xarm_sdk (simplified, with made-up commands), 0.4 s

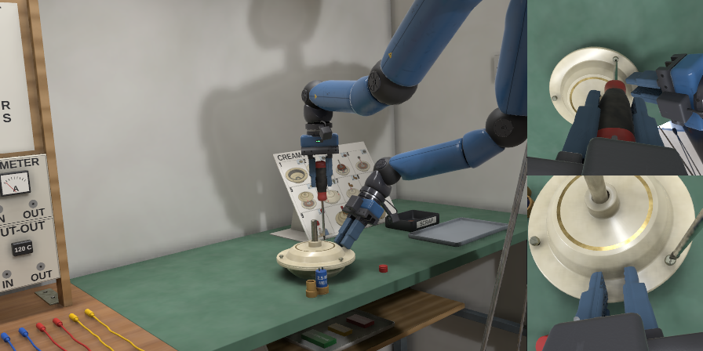R 506 -111 64, 34 58 -74, 86 -51 0, 19. L 566 -122 217, 0 0 -100, -89 -45 0, 30. Base. Camera -80 1169 438, 53 -84 -14, -85 -53 -6
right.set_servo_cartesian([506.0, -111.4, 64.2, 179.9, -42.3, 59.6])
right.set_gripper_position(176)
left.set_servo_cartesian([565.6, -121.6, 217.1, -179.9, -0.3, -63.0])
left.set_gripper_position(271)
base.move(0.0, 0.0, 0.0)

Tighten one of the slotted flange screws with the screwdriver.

right.set_servo_cartesian([505.0, -111.5, 60.7, 180.0, -41.9, 59.5])
right.set_gripper_position(177)
left.set_servo_cartesian([566.4, -121.4, 214.8, -180.0, -0.2, -8.1])
left.set_gripper_position(2)
